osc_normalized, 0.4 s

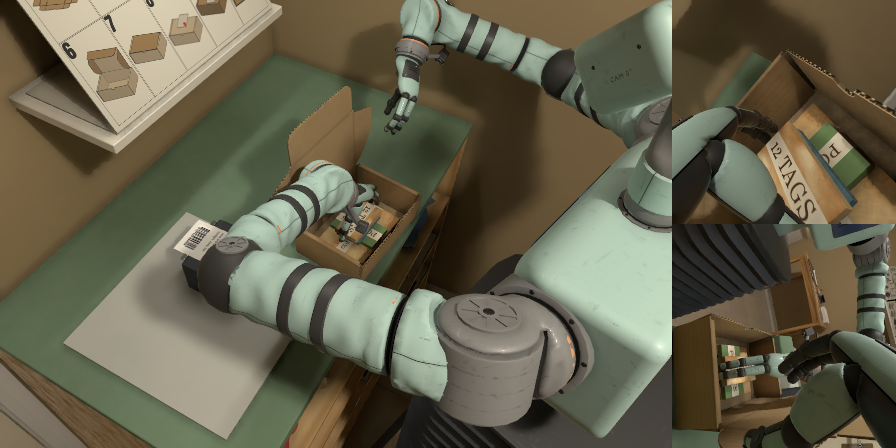R 509 -170 999, 16 42 -89, -73 66 18, 57, tips 13 5 104, 18 74 105, 3 74 105. L 445 -26 863, 0 -2 -100, -17 99 -2, 81, tips 13 18 99, 18 -98 99, 3 -97 101. Base. Camera 4 512 1695, 43 -46 -77, -70 -71 3

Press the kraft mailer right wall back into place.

[0.000, 0.000, 0.000, 0.000, 0.000, 0.000, -0.43, 0.000, 0.000, 0.000, 0.000, 0.000, 0.000, 0.000, 0.000, 0.000, -0.013, 0.014, 0.181, -0.003, -0.017, -0.027, -1.00, 0.000, 0.000, 0.000, 0.000, 0.006, 0.004, 0.000, 0.000, 0.000, 0.000, 0.000, 0.000]
